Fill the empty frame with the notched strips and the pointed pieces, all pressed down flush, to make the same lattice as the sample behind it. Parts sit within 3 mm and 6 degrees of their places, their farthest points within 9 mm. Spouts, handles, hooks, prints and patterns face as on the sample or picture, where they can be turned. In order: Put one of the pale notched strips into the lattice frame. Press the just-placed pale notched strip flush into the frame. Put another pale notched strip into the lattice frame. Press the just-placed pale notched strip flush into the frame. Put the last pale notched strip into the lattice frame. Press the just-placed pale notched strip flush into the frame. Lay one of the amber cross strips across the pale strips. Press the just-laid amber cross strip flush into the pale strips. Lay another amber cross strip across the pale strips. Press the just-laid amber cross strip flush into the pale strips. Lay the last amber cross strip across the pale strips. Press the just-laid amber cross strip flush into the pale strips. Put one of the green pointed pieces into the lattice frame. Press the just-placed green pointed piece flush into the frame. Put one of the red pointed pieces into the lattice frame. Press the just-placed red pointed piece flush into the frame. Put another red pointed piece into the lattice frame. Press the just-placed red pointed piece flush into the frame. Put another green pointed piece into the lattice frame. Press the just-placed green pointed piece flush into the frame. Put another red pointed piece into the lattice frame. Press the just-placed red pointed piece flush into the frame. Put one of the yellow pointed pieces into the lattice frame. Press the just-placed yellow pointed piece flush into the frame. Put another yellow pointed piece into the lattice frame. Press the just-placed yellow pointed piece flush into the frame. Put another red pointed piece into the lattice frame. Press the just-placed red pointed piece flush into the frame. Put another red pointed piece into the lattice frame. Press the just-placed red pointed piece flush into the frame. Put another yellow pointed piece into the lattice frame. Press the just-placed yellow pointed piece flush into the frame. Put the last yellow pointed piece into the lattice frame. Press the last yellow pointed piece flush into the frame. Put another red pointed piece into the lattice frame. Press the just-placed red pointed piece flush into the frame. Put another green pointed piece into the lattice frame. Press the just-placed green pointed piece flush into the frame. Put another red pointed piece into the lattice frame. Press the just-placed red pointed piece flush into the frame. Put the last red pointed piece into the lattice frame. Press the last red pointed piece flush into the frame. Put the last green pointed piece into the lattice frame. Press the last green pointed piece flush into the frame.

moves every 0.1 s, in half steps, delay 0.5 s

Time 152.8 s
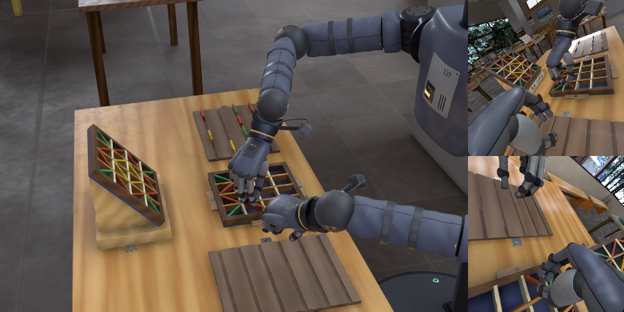C532 R507724556500600500440500420004t515537624i524556626m506556626r490540566l479539559e537669654 L522713510494594533571527435024t515473624i524434625m506434626r490460566l479461560e615677451

R502522502i499497498r500501498l501500498
R502522502
R502520502r500500498
R502518502l500500499
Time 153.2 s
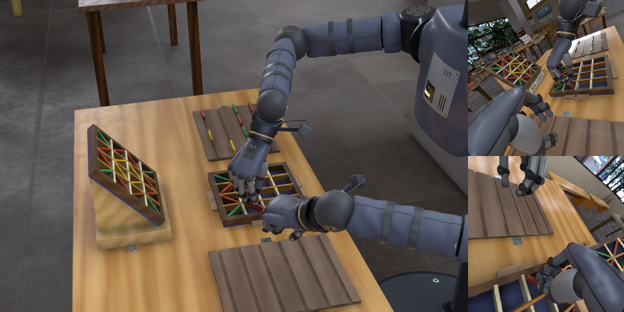C532 R507725556500600500440501420000t515540624i524551626m506552626r490540566l478539559e537669654 L522713510494594533571527435024t515473624i524434625m506434626r490460566l479461560e615677451

hold
hold
R500508502
R500498502500500500500t500500499i500502500m500502500
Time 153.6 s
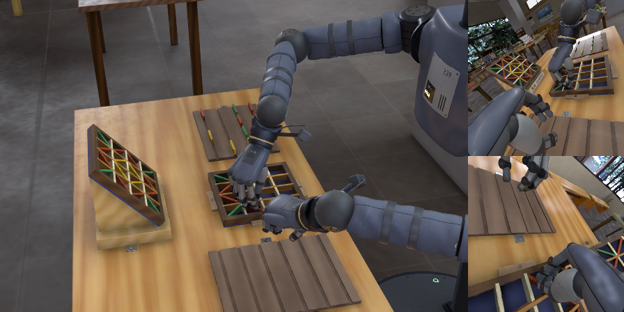C532 R507729556500600500440500420000t515541624i524551625m507551625r490541564l479539558e538671654 L522713510494594533571528435024t515473624i524434625m506434626r490460566l479461560e615677451

R500484500500502500500t500492500i501510501m500509500r500500502l500500502
R500470504500506500500t500487501i501515502m500514501
R498462528500512500500t500487501i500513501m500513501r500500502e502474526
R491464559500522500500r500500501l500500501e508474549
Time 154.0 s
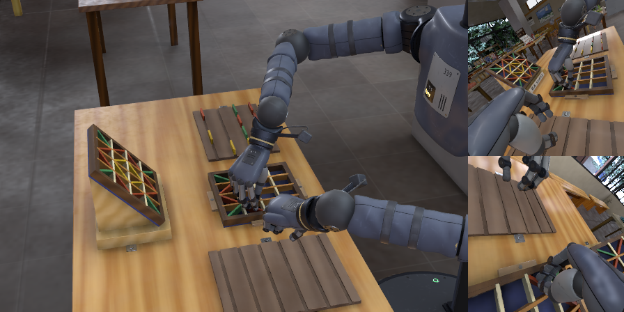C532 R507729556500600500440500420000t515541624i524551625m507551625r490540563l479539557e538671654 L522713510494594533571528435024t515473624i524434625m506434626r490460566l479461560e615677451

R487476581500526500500r500500501e516482566
R486490595500528500500
R485498599500530500500
R485500599500530500500
